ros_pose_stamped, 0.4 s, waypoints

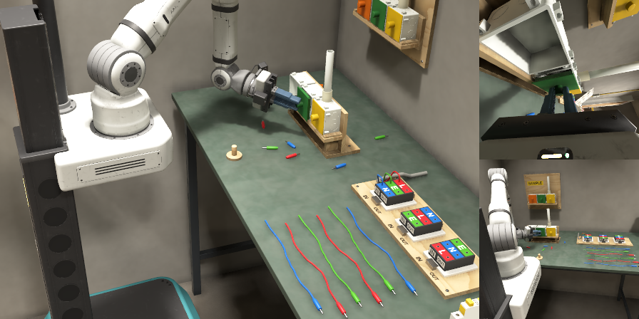R 554 -11 107, 68 -71 -19, -1 -27 96, 15. Base. Camera -233 -1553 1015, 31 78 -54, 93 -37 0
pose: {position: {x: 0.5543, y: -0.0112, z: 0.1072}, orientation: {x: 0.741, y: 0.215, z: 0.294, w: 0.564}}
gripper: {position: 0.0147}
base: {forward: 0.0000, left: 0.0000, turn_left: 0.000}

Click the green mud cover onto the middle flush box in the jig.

pose: {position: {x: 0.5642, y: -0.0121, z: 0.1079}, orientation: {x: 0.741, y: 0.216, z: 0.293, w: 0.564}}
gripper: {position: 0.0001}
